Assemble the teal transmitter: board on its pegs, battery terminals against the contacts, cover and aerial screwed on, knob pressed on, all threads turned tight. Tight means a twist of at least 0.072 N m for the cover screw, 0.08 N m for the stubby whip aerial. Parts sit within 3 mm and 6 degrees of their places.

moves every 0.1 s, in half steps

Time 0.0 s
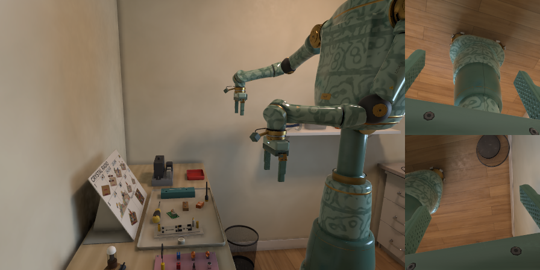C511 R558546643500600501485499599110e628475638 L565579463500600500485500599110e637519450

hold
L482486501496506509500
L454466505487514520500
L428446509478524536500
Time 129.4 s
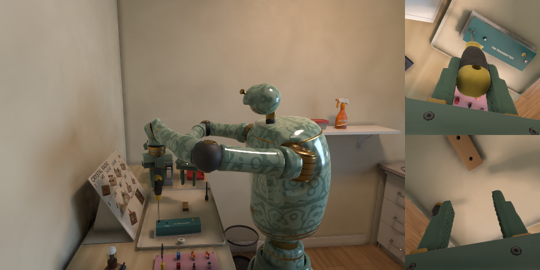C511 R485625551500600500403500524048e507565618 L460597482500600499591501542031e507553428

L496506499500620500500
L496506499500620500500
L497506500500620500500
L496506502500622500500
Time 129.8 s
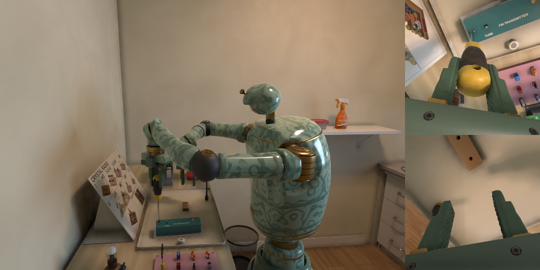C511 R485625551500600500403500524048e507565618 L459597482499600499584500446031e506560430

L498506503500622500500
L498506503500620500500
L499506504501620498500e498522509
L502506504500622500500e499510504
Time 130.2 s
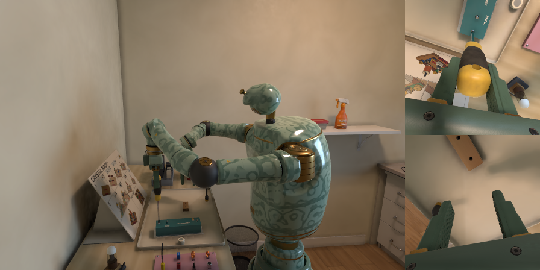C511 R485625551500600500403500524048e507565618 L458597483499600499511499401031e505566433

L502506504500622500500e500502500
L502506504501620498500e499504502
L502506504500612497500e500508503
L503506502500572500500
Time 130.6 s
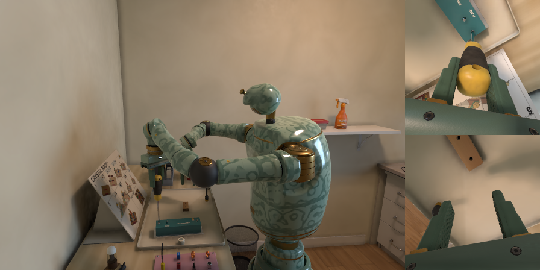C511 R485625550500600500403500524048e507565618 L458597484499600499431499428031e505566433

L503506500500528500500
hold
hold
L500496500501486498500
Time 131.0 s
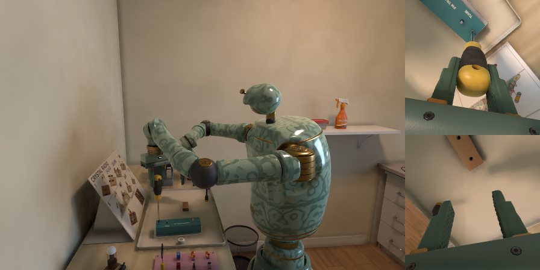C511 R485625551500600500403500524048e507565618 L458597484499600500422499437031e505566433

L501488498500466500500
L501486498500434500500
L500492497500402500500
L499498494500386500500
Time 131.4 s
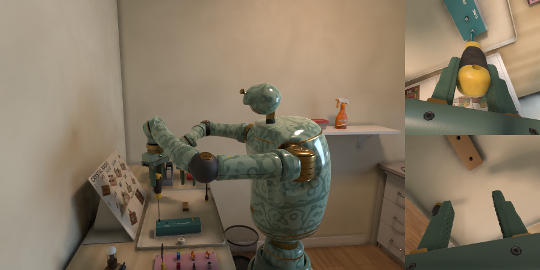C511 R485625551500600500403500524048e507565618 L458596483500600499460499408031e505561432

L501498496502384501500
L501498496502386501500
L504498495500386500500
L505498496500384500500
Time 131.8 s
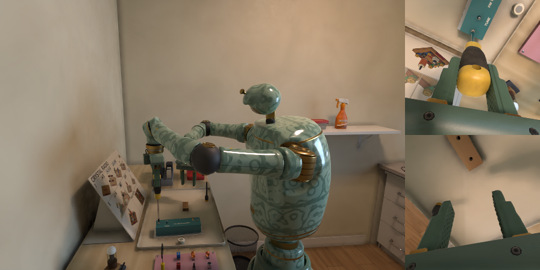C511 R485625550500600500403500524048e507565618 L458596482499600500534500406031e507553430

L505498496500384500500
L505498496500384500500
L506498499500384500500
L506496499500384500500
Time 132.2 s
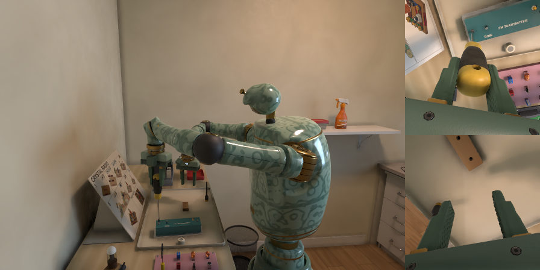C511 R485625550500600500403500524048e507565618 L459596482499600500594500466031e508545429

L504496501500384500500
L504498501502384501500
L506498502502384501500
L506498502500384500500e512456517
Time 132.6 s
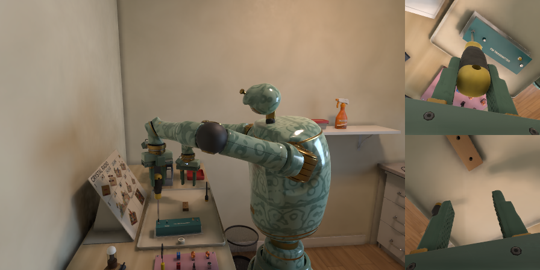C511 R485625550500600500403500524048e507565618 L460596482499600500580501560031e511537430

L505498504500386500500
L504498505500386500500e506480512
L504498505500384500500e501496506
L499498504502384501500e498502503
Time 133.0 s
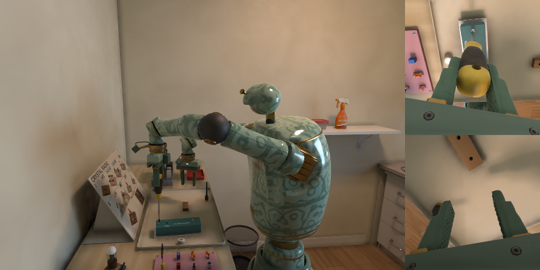C511 R485625550500600500403500524048e507565618 L460596483500600499506501600031e512532433

L499498504502384501500e498502503
L499498504500384500500e499504502
L499498502500392500500e498502503
L499498502502432501500
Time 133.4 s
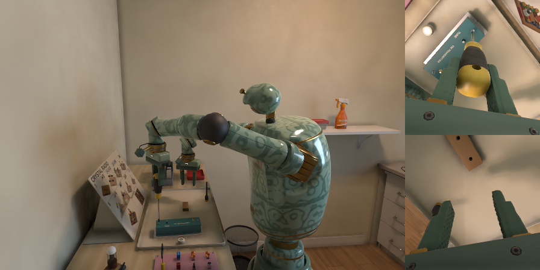C511 R485625551500600500403500524048e507564618 L460596483500600500429500571031e512532434

L502500501
L502498501500496500500
hold
hold
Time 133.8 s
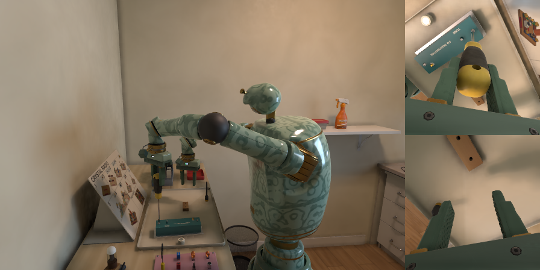C511 R485625550500600500403500524048e507564618 L460596484500600500422500562031e512532434

L501508498
L501516498500508500500
L502514497500548500500
L505506496500592500500
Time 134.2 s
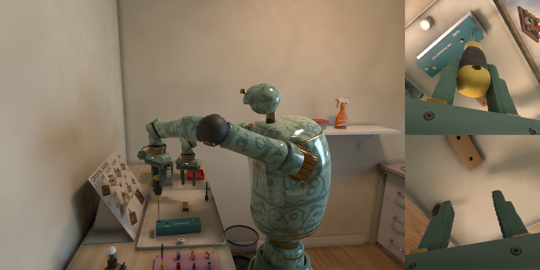C511 R485625551500600500403500524048e507564618 L460597484499600500432500573031e511534433

L504506495498612499500
L502506494498616499500
L502506494500618500500
L500506493500618500500
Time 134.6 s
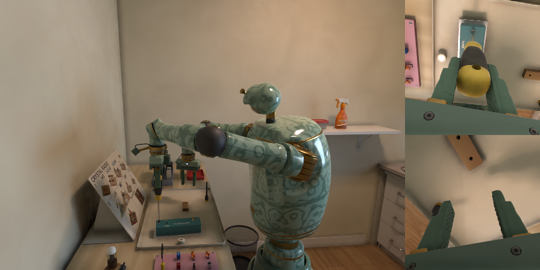C511 R485625551500600500403500524048e507564618 L460597483499600500510500599031e509542429

L499506494498618499500
L496506495498618499500
L496506495498618499500
L498506496500616500500
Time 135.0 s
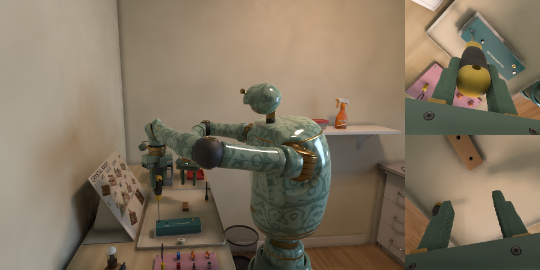C511 R485625551500600500403500524048e507564618 L460597482500600500576501565031e508550428

L497506498500616500500
L496506499500618500500
L496506499500618500500
L497506500500618500500
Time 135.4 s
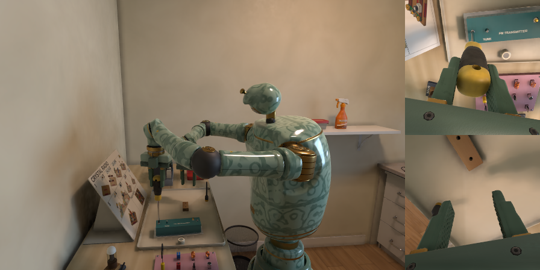C511 R485625551500600500403500524048e507564618 L459597481499600500596500473031e506558429

L496506502500618500500
L498506503500618500500e494546515
L499506504500618500500
L499506504500618500500e498524509
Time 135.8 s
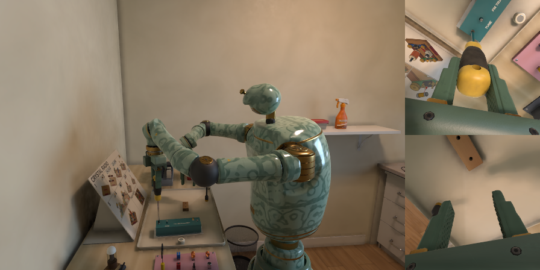C511 R485625551500600500403500524048e507565618 L458597482499600499541500409031e505565432

L500506503500618500500e499510504
L502506504500610500500e500508503
L500506503500570500500
L502506501501530498500
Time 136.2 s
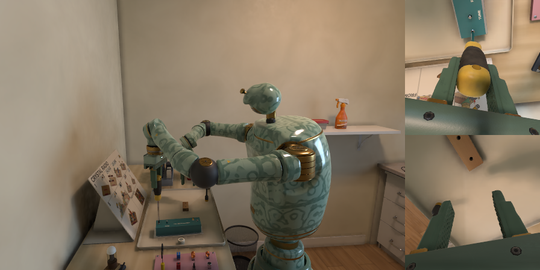C511 R485625550500600500403500524048e507564618 L458597483499600499472499404031e505566433

hold
hold
L502506501500526500500
L502506501498546499500e500502500
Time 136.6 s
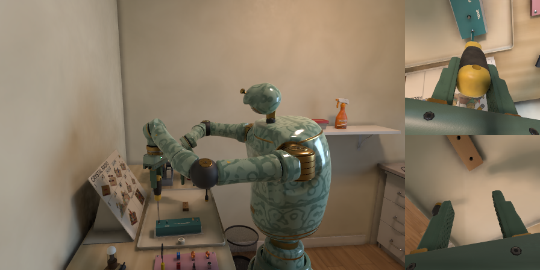C511 R485625550500600500403500524048e507564618 L458597483499600500464499407031e505567433

L502506501500536500500
L500506500501516498500
hold
hold
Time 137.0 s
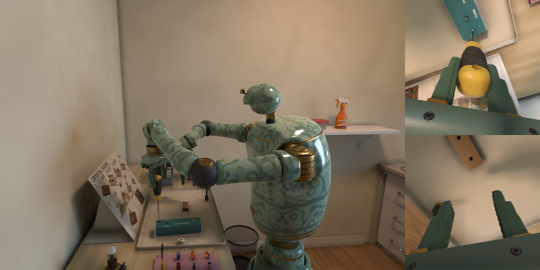C511 R485625550500600500403500524048e507565618 L458598483499600500451499413031e505566433

R504474478488500503500 L503500500500490500500
R506448455475500507500 L504490501501476498500
R508428439467500508500 L512468507508462496500
R510416430461500509500 L524452515518452493500
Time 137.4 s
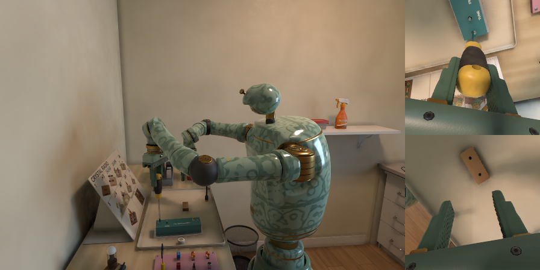C511 R486618544497599488403500524048e508563619 L458596483500600501462501408031e505563432

R512410427458500509500 L534462521523442489500
R512410427458500509500 L539484524526432485500
R510410426457500511500 L541496525527426477500
R509412427458500509500 L541498525527426473500
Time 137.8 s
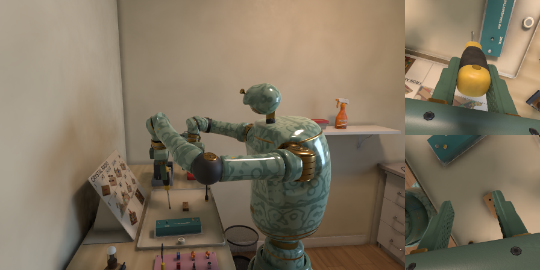C511 R488598528490591459403500524048e508560620 L465590488504598519508519402031e508560424

R509422437464500508500 L541496525525428469500
R507438450472500507500 L541496525523430465500
R504464471482500504500 L543496527524432461500
L541496525524434458500
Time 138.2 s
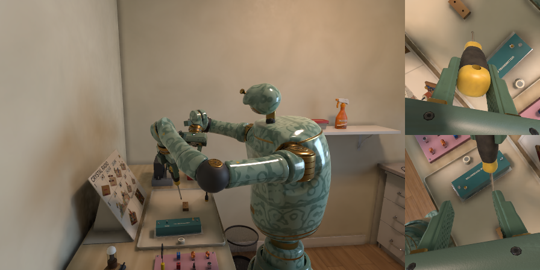C511 R489583516485578439403500524048e507559618 L475590494511589544568526431031e511563416

L541496525520436453500
R502500501 L541496525520440450500
L538494523518444449500
L534496518516452452500
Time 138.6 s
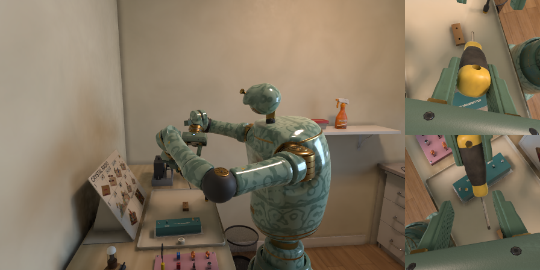C511 R489583516485577438403500524048e507560618 L484589500516576563596502472031e515566408

L522496511509472472500
hold
L502498501501498498500
L502500501
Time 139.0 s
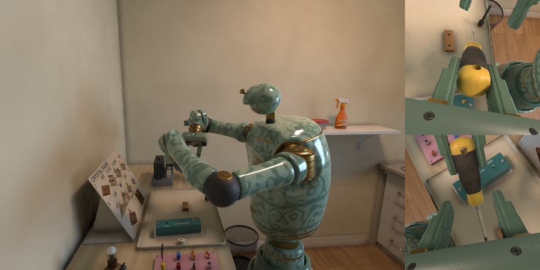C511 R489583516485577438403500524048e507560618 L486588501517571568598491485031e517568406

hold
hold
hold
R498514483
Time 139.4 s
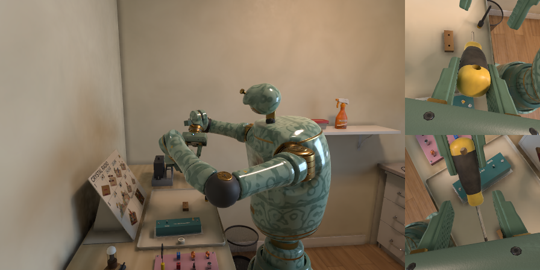C511 R489583516485577438403500524048e507560618 L486588501517571569598490485031e517568406

R494530468
R492538464
R493538465
R495536469
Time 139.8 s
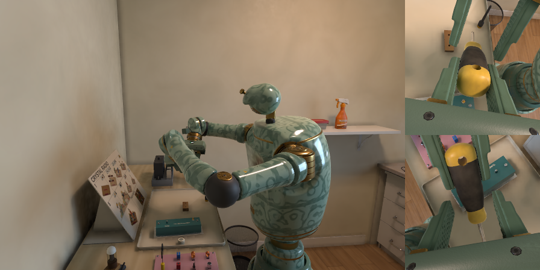C511 R487591508485577438403501524048e502564612 L486589501517571568598490485031e517568406

R493530475
R496516485
R501506496
hold
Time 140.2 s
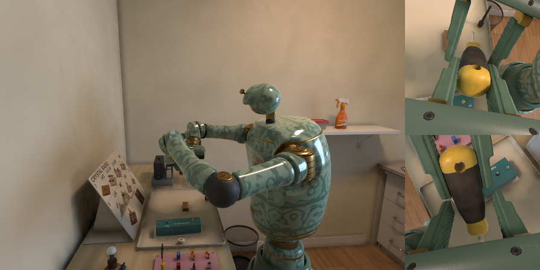C511 R487595505485577438403500524048e501566609 L486588501517571569598491485031e517568406

R502498501500500500493
hold
R502498501500500500493
hold
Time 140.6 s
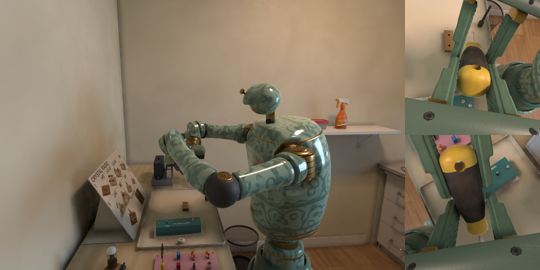C511 R487595505485577438403501524034e501566609 L486589501517571569598491485031e517568406

R502500501500500500493
R501500498
hold
hold
R500498500500500500493
R500500500500500500504
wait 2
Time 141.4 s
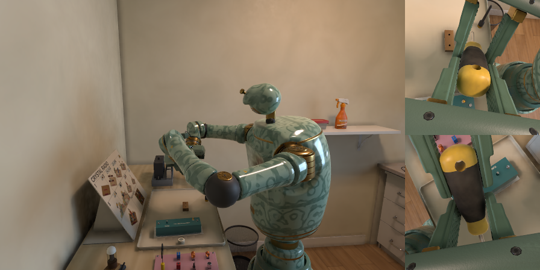C511 R487595505485577438403501524031e501566609 L486589501517571568598491485031e517568406

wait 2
L502498501500502500515
hold
R503498500
hold
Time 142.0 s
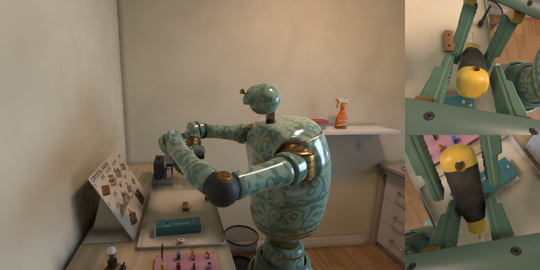C511 R486595505485577438403501524031e501566609 L486588501518571568598491484046e517568406

hold
hold
L498490489
L494472471
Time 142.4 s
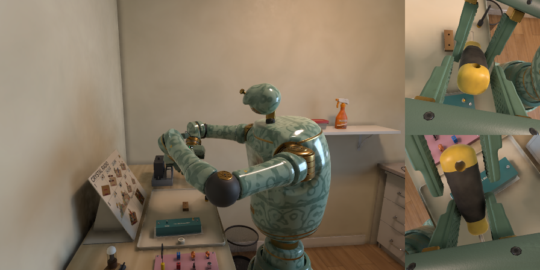C511 R487595505485577438403501524031e501566609 L486587500518571568598490484046e517567406

L495468456494498501500
L504480448485498504500
L519518454471498506500
L533564472460496507500
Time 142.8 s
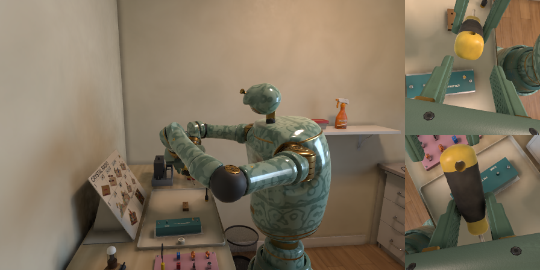C511 R487595505485577438403501524031e501566609 L488587490514581557599491488046e520562402

R489512504506498502500 L544596485452494507500
R473538510516494502500 L547604490450494510500
R456562515524490501500 L547602490450494510492
R445576517532488501500 L547600487450492510500
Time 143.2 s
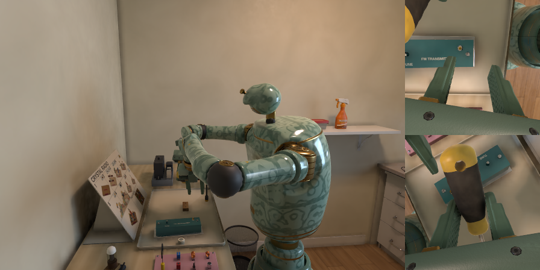C511 R480605507488585448402498518031e499568606 L498610487506597524600495495038e518560405

R438582519536488502500 L544590488454492511492
R439584522537486500500 L536574489463494510500
R439584522536486499500 L525550493474496505493
R437584521534486498500 L512522497488498503500
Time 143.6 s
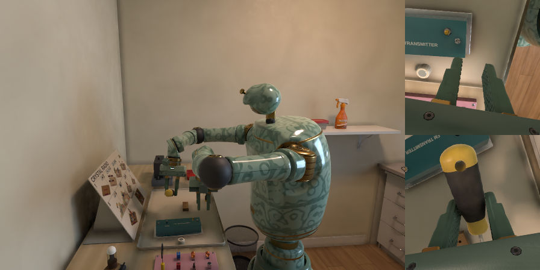C511 R466623512494596471400496506031e495571596 L504624486500600500600500500026e512558414

R437584521535484496500
R439584522535484496500
R443578520532486497500
R455570517526488499500
